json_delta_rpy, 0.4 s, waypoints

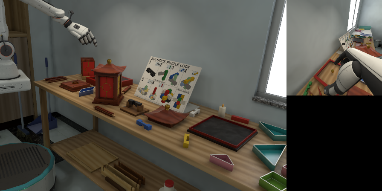R 649 33 308, 52 25 -81, 44 -90 1, 66, tips 22 6 178, 22 126 180, 9 62 104, -14 57 93, -30 56 84. Base. Camera -137 -1795 585, 55 77 -33, 82 -57 5

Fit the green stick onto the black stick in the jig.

{"arm": {"position": {"x": 78.7, "y": 50.4, "z": -35.2}, "rotation": {"roll": -4.4, "pitch": 9.4, "yaw": 3.8}, "grip": 0.32, "thumb": {"thumb_x": 0.9, "thumb_y": 20.6, "thumb_z": -1.3}, "index": {"index_x": 0.7, "index_y": -19.1, "index_z": -0.8}, "middle": {"middle_x": 0.0, "middle_y": -1.1, "middle_z": -3.3}, "ring": {"ring_x": 0.0, "ring_y": -0.4, "ring_z": -3.2}, "little": {"little_x": 0.8, "little_y": -0.1, "little_z": -2.9}}, "base": {"forward": 0.0, "left": -0.1, "turn_left": 0.0}}
